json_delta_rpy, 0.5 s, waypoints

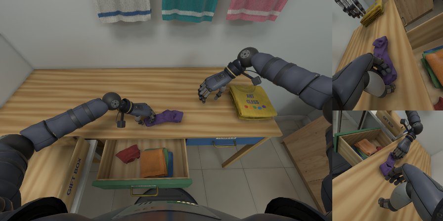R 547 -209 908, -1 3 -100, -27 96 3, 50, tips 15 14 124, 21 79 126, 4 80 125, -13 80 122, -28 82 109. L 484 102 797, 1 -5 -100, -29 96 -5, 28, tips 15 -25 124, 21 -68 125, 4 -67 125, -12 -66 122, -27 -71 109. Base. Head 0 54. Camera 123 0 1404, 58 0 -81, 0 -100 0

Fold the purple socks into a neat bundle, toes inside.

{"right": {"position": {"x": 0.1, "y": 0.1, "z": 0.0}, "grip": 0.53, "thumb": {"thumb_x": 0.1, "thumb_y": -0.2, "thumb_z": 0.0}, "index": {"index_x": 0.0, "index_y": 0.1, "index_z": 0.0}, "middle": {"middle_x": 0.0, "middle_y": 0.1, "middle_z": 0.0}, "ring": {"ring_x": 0.0, "ring_y": -0.4, "ring_z": 0.0}, "little": {"little_x": 0.1, "little_y": 0.1, "little_z": -0.2}}, "left": {"position": {"x": 2.3, "y": -7.2, "z": 0.2}, "grip": 0.15, "thumb": {"thumb_x": 0.1, "thumb_y": -5.8, "thumb_z": 0.0}, "index": {"index_x": 0.0, "index_y": 8.2, "index_z": -0.1}, "middle": {"middle_x": 0.0, "middle_y": 8.0, "middle_z": -0.1}, "ring": {"ring_x": 0.0, "ring_y": 11.8, "ring_z": 0.1}, "little": {"little_x": -0.1, "little_y": 10.9, "little_z": 0.0}}}
